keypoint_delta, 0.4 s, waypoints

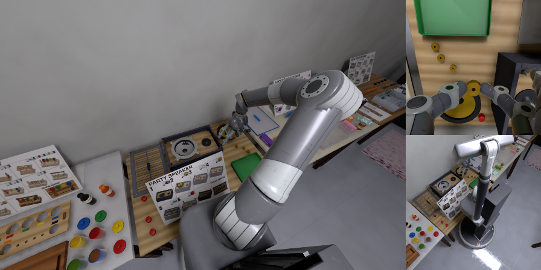R 206 727 604, 0 100 0, -93 0 -37, 19, tips 0 -22 175, 30 98 176, 0 20 178, -30 98 176. Base. Camera 940, 0 77 64, 100 0 0

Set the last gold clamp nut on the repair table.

R559572501488500494516500506t500510496i500500500m500484493r500500500
